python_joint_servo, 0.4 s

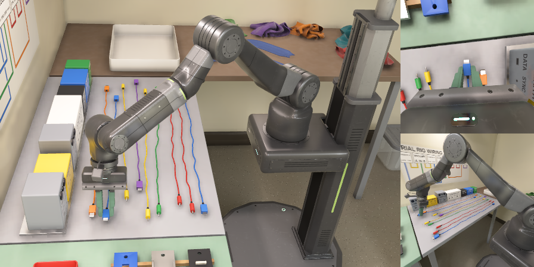R joints -33 63 50 15 59 -63, 659 368 831, 1 26 -97, 100 -2 0, 17. Torso joints 431. Base. Camera 564 1259 1689, -13 -82 -56, -99 11 6
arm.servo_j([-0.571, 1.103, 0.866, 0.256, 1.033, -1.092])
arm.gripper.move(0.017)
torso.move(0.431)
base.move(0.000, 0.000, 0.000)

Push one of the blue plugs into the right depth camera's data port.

arm.servo_j([-0.522, 0.975, 0.959, 0.192, 1.005, -0.744])
arm.gripper.move(0.000)
